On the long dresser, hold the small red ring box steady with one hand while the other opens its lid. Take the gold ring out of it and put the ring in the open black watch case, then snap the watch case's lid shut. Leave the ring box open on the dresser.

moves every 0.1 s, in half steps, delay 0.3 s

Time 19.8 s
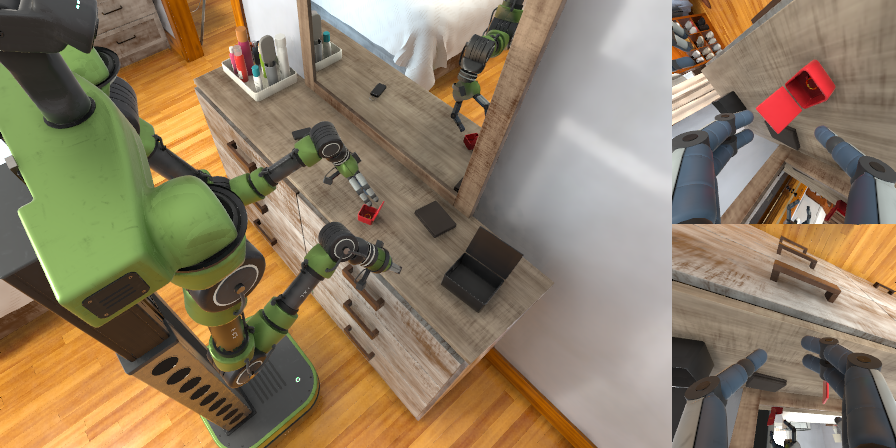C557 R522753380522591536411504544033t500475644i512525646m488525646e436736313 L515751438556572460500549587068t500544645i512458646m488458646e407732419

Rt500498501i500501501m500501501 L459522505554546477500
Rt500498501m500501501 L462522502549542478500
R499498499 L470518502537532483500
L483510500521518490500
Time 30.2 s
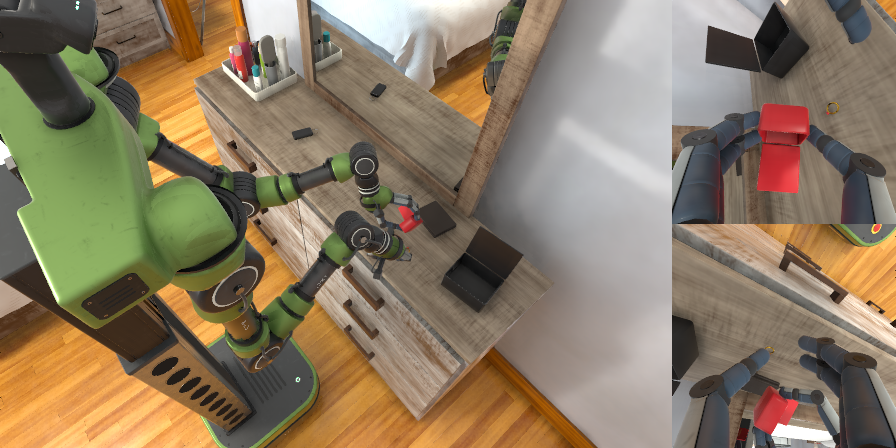C557 R534755392511596525402506517032t500475645i512524647m488524647e452737328 L540750415575561474436577499045t500530645i512468647m488468647e427723417

R529530534469444503500 L445512536557556494500
R516526521476456502500 L445512536554556494500
R504518510486472500500 L449516534554556494500
L451518533554556491500
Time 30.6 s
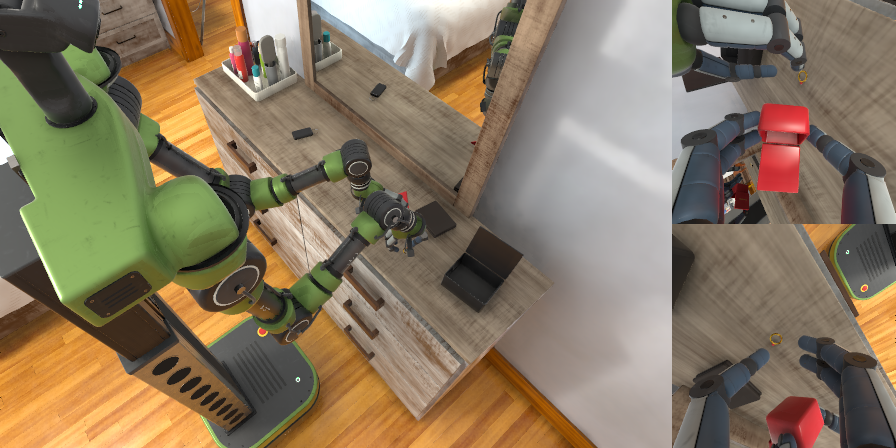C557 R543760401501600506402502479032t500475646i512524647m488524647e464734339 L531751422568568474445572543045t500530645i512468647m488468647e421726416

L454520533552558490500
L455520532551558488500
R499498499500500500500 L461522529549560487500
L463524526548560485500
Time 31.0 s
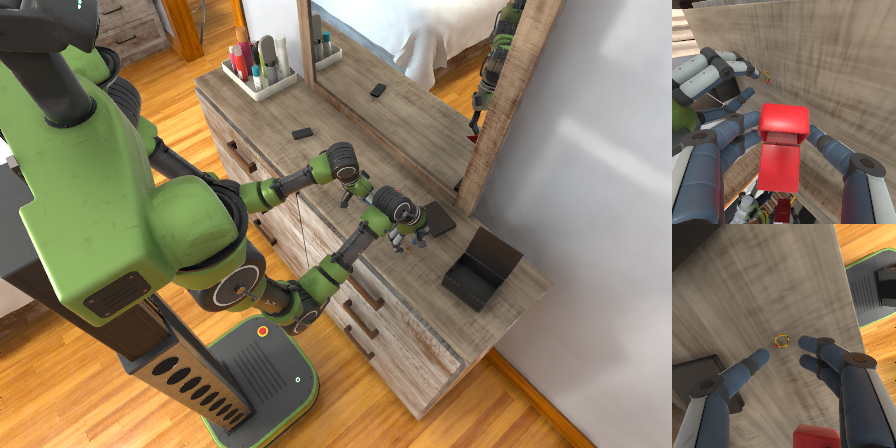C557 R544763402500600500405500467032t500475645i512524647m488524647e466733341 L524754427564572473465558574045t500530645i512468647m488468647e412730415

L468526522548560485500
L472526517547560484500
L478526514544556484500
L482526510539552483500
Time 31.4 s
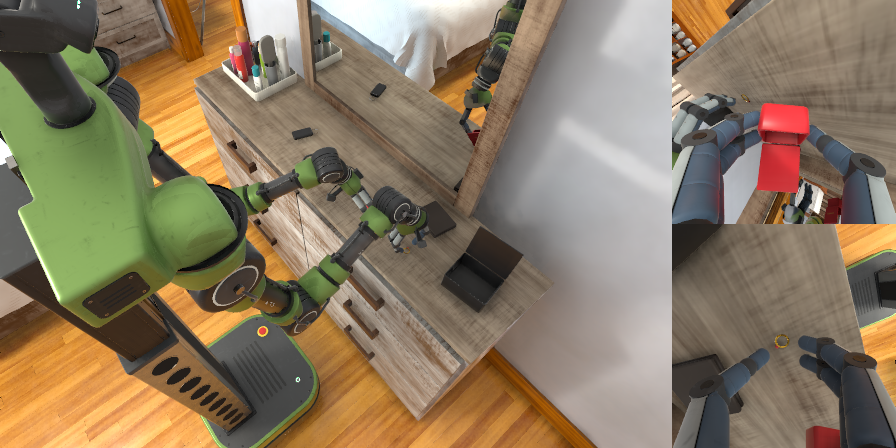C557 R544763402500600500405500467032t500475646i512524647m488524647e466733341 L517759432559576472504532595045t500530645i512468647m488468647e402734414

L487526507532544484500
L490526504524534487500
L494522503515522493500
L497520500t500491498i500509498m500509498
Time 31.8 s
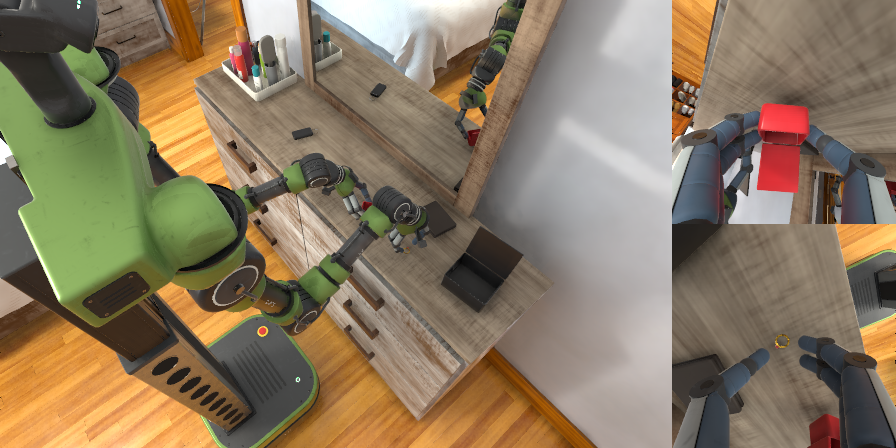C557 R544763402500600500405500467032t500475645i512524647m488524647e466733341 L514763434558577472535508593045t500530645i512468647m488468647e394736413

Lt500497500i500503500m500503500
L499506499t500501500i500499500m500499500
Lt500502500i500498500m500498500
Lt500503500i500497500m500497500
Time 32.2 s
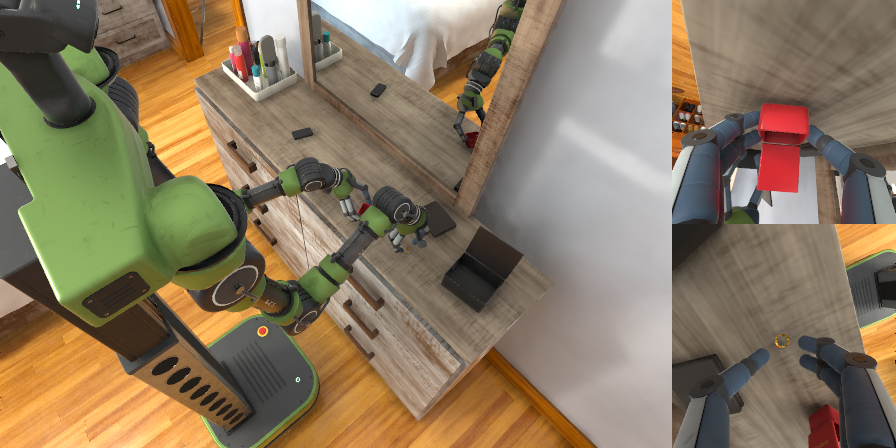C557 R544763402500600500405500467032t500475646i512524647m488524647e466733341 L514767435557577471544500590045t500531645i512468647m488468647e392736413

Lt500504500i500496500m500496500
Lt500509500i500493500m500493500
hold
Lt500505500
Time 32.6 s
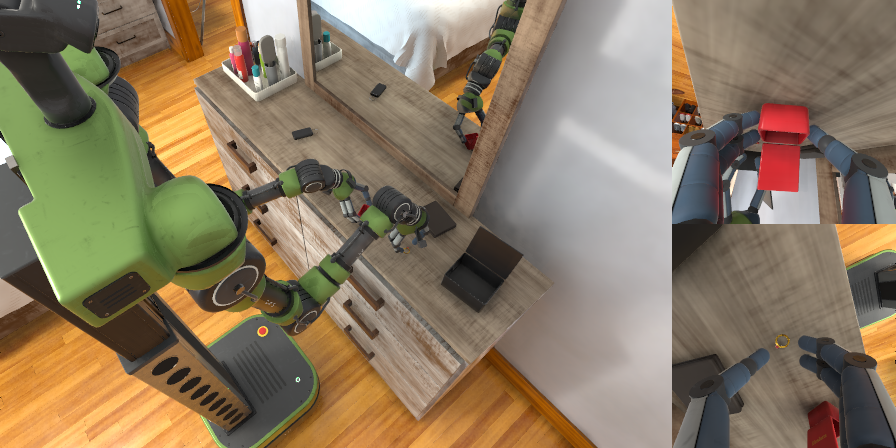C557 R544763402500600500405500467032t500475646i512524647m488524647e466733341 L514767435557577472544500590051t500534645i512466647m488466647e391736413

hold
Li500499500m500499500
hold
hold
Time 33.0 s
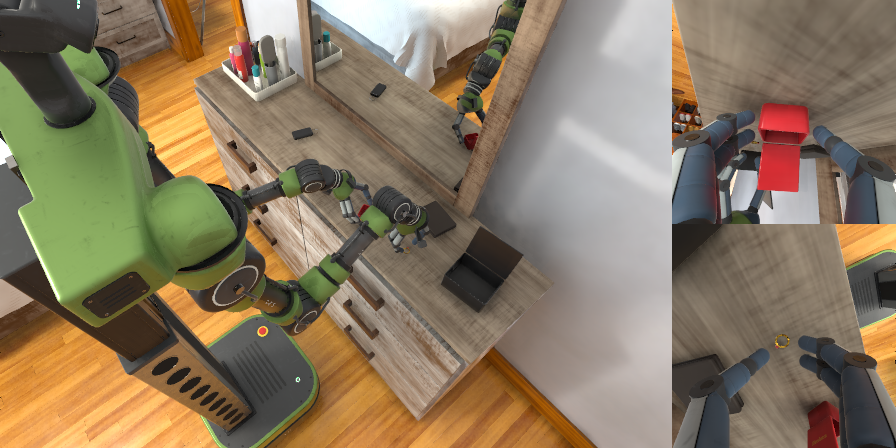C557 R544763402500600500405500467032t500475646i512524647m488524647e466733341 L514767435557577471544500590065t500542645i512460647m488460647e391736413

hold
L494496500503500500500
L480480506511496506500
L459462513521492513500
L434440522536488521500
L415428526544484526500
L414430525546482528500
L428442519538484524500
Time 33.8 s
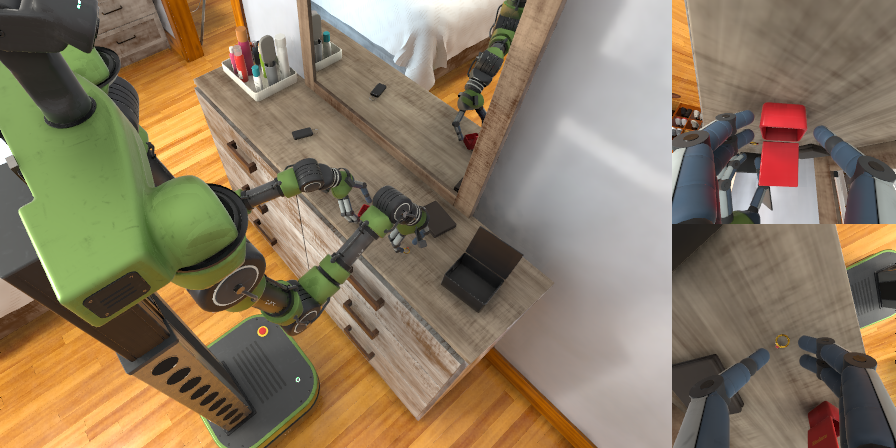C557 R544763402500600500405500467032t500475646i512524647m488524647e466733341 L510764436555581479542495591065t500542645i512460647m488460647e389736412

L452464512526490517500
hold
hold
hold
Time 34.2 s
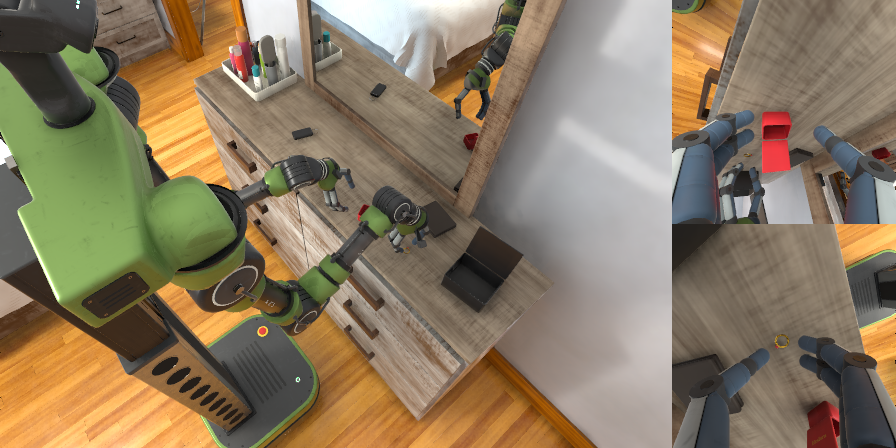C557 R544762402500600500405500467032t500475646i512524647m488524647e466733341 L497753441544590504535478591065t500542645i512460647m488460647e386737410

hold
hold
hold
hold
